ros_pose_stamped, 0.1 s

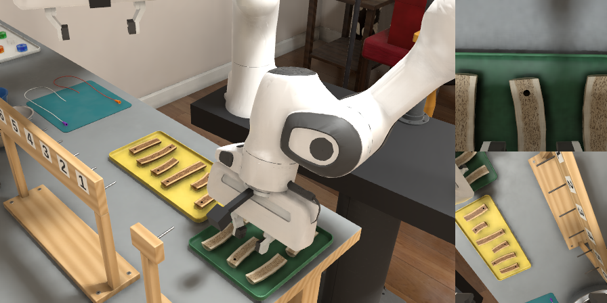R 633 -196 363, 6 5 -100, 85 -53 2, 80. L 544 12 33, 27 -2 -96, -8 -100 0, 35. Camera 1029 367 609, -63 -53 -56, -64 76 0
right_pose: {position: {x: 0.6332, y: -0.1961, z: 0.3628}, orientation: {x: -0.875, y: -0.482, z: -0.037, w: 0.010}}
right_gripper: {position: 0.0800}
left_pose: {position: {x: 0.5443, y: 0.0119, z: 0.0326}, orientation: {x: 0.990, y: -0.040, z: 0.134, w: 0.004}}
left_gripper: {position: 0.0348}

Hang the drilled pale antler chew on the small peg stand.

right_pose: {position: {x: 0.6330, y: -0.1961, z: 0.3630}, orientation: {x: -0.875, y: -0.482, z: -0.037, w: 0.010}}
left_pose: {position: {x: 0.5444, y: 0.0119, z: 0.0226}, orientation: {x: 0.990, y: -0.042, z: 0.132, w: 0.004}}
